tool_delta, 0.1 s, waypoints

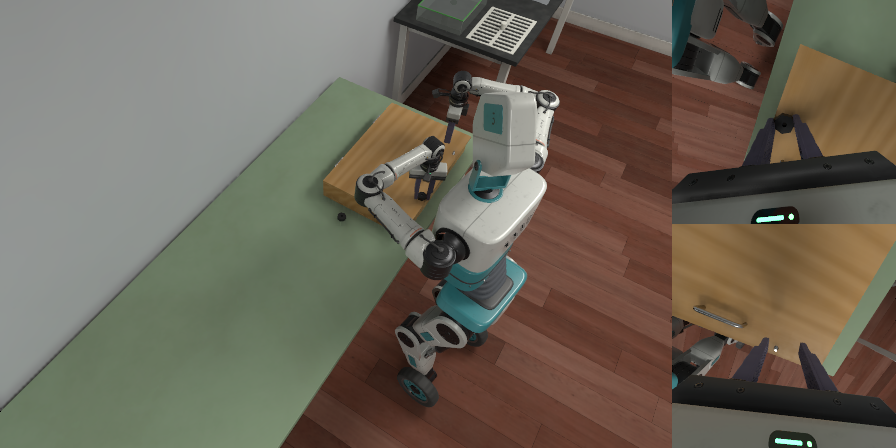R 453 1444 1465, 0 100 0, 32 0 95, 56. L 329 1508 1205, 0 100 -1, -100 0 9, 34. Base. Camera 1621, 0 81 58, 100 0 0

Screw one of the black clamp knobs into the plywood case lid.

R500500500500500500500 L499500500500500499519 B500500500
